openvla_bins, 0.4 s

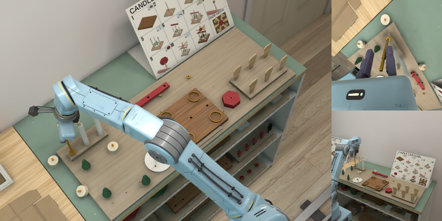R -331 63 1429, -29 59 75, -28 -80 53, 30. Base. Camera 1400, -5 -54 -84

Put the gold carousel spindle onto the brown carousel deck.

128 128 128 128 128 128 1 128 128 128
